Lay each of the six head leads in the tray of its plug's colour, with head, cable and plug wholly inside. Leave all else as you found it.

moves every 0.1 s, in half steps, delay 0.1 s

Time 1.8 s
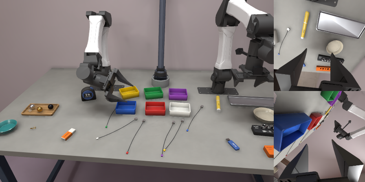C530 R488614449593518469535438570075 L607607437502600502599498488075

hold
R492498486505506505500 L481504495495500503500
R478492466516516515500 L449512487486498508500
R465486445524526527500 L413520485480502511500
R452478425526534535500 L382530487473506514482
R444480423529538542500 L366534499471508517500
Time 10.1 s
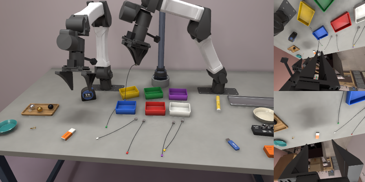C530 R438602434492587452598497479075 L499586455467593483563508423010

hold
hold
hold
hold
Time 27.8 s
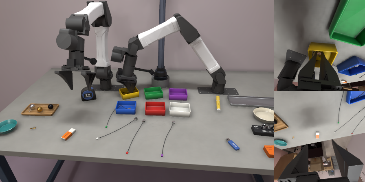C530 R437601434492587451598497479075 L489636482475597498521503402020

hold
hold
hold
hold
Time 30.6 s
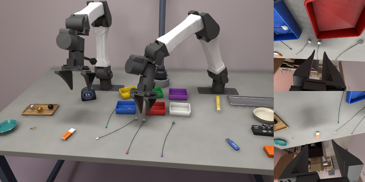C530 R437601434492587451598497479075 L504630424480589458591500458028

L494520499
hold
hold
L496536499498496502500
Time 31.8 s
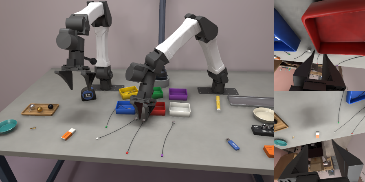C530 R437601434492587451598497479075 L502639425478587456591503459028

hold
hold
L505540505503498496472
hold
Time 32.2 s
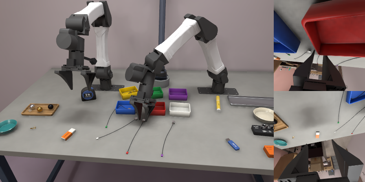C530 R437601434492587451598497479075 L502639425478587455591502460028

hold
L505540507
hold
hold
hold
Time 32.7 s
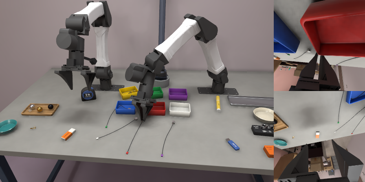C530 R437601434492587451598497479075 L502639424479586454592501460010

L512492500507500493500
L519448493510504490500
L519418485515506486500
L512394476517506487500
L508384467514506488500
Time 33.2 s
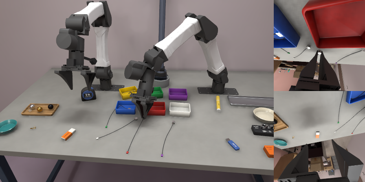C530 R437601434492587451598497479075 L503636423481588456592500460010

L515392470
L515406472
L509418469515508484500
L499432459510510492500
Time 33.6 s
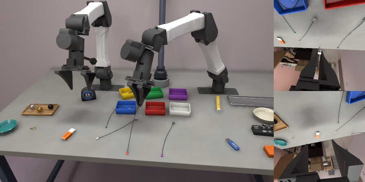C530 R437601434492587451598497479075 L500611414478587456591503460010

L499446457504514499500
L519452485505518497500
L537450521508522491500
L551442566510528488500
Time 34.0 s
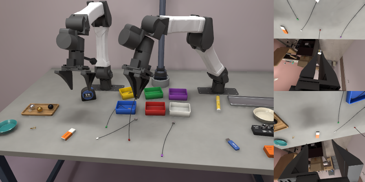C530 R437601434492587451598497479075 L498598407473585454590505457010

L560428600512532488500
L562416610507534497500
L561406614498536510500
L571420616496536513500
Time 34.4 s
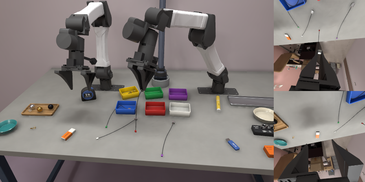C530 R437601434492587451598497479075 L504593416474588461585502447010

L575444607496536513500
L571470602496534511500
L567490601499534508500
L566500601499534506500
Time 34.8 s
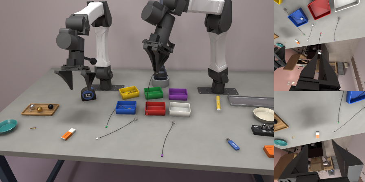C530 R437601434492587451598497479075 L518585432467587464577503436010

L561500594499534506500
L553498580499530508500
L543498566499528508500
L530500550499522508500
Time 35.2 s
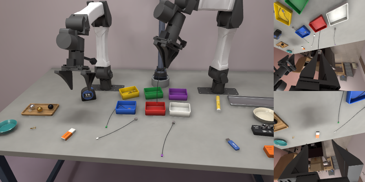C530 R437601434492587451598497479075 L529587446463588470568503426010

L518502536499518506500
L506500523
hold
hold
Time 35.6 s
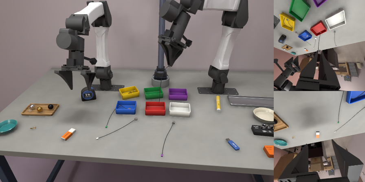C530 R437601434492587451598497479075 L533587450461588472563503423010

hold
hold
hold
L501518506501508508500
L508536503500510510500
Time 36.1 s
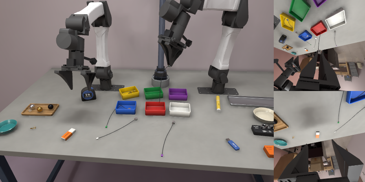C530 R437601434492587451598497479075 L533587450461588472563503422010

L522546500
L531542495501508508500
L522532488501504508500
L510528488499502506500
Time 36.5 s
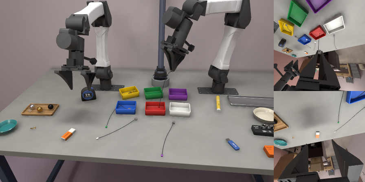C530 R437601434492587451598497479075 L536594451461588473562504422010

L485538491500498502500
L462548495501494496500
L435544499
L415544497503494496500
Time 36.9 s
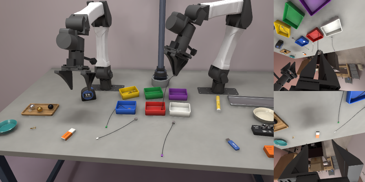C530 R437601434492587451598497479075 L538599450462588473563504422010

L416544495502496498500
L424536485500496502500
L447538477499498504500
L470548472501500504500
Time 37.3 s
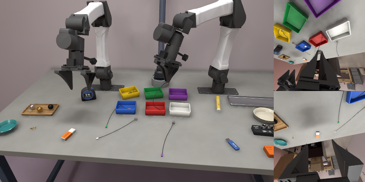C530 R437601434492587451598497479075 L530608451467592477562503422010

L486552475499498506500
L496560487497496508500
L503570517499510506500
L498568544501526506500
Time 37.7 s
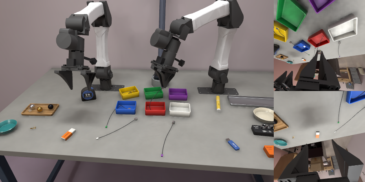C530 R437601434492587451598497479075 L527614448467591476564504423010

L487564563504536503500
L472556578504544501500
L447532570503548505500
L432516551503550505500
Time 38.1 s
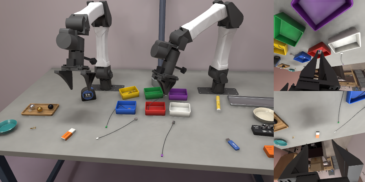C530 R437601434492587451598497479075 L530624454469593481558502418010

L434510509506550499500
L435496466507550497500
L432488427506550503500
L446498405503548505500
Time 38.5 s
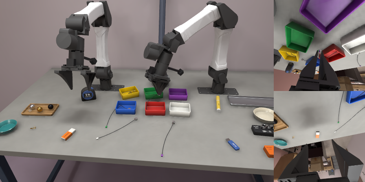C530 R437601434492587451598497479075 L521628460466594490537504407010

L478536407504546503500
L507568428502546500500
L522574455504542501500
L523562476501538504500
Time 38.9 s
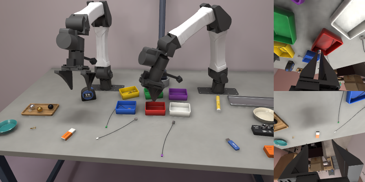C530 R437601434492587451598497479075 L516629445464593496522504403010

L523550494504530503500
L514540502
L506528503504514503500
L500520502504508503510
